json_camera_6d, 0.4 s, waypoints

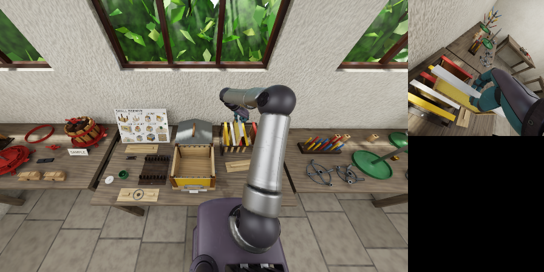R 231 -99 885, 0 61 79, 100 0 0, 15, tips 15 33 124, 23 63 125, 6 62 125, -10 42 56, -22 41 51. Base. Head 0 52. Camera 1759, 0 -61 -79
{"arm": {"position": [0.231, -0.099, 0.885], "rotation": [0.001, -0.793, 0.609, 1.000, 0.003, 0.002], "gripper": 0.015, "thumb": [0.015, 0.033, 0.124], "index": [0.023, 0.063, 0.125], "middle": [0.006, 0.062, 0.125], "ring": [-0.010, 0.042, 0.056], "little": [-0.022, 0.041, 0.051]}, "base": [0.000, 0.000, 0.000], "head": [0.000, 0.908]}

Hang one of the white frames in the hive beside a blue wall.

{"arm": {"position": [0.076, -0.034, 0.841], "rotation": [0.002, -0.790, 0.613, 1.000, 0.005, 0.004], "gripper": 0.000, "thumb": [0.016, 0.049, 0.119], "index": [0.022, 0.055, 0.123], "middle": [0.006, 0.055, 0.121], "ring": [-0.010, 0.042, 0.056], "little": [-0.021, 0.040, 0.052]}, "base": [0.000, 0.000, 0.000], "head": [0.000, 0.908]}
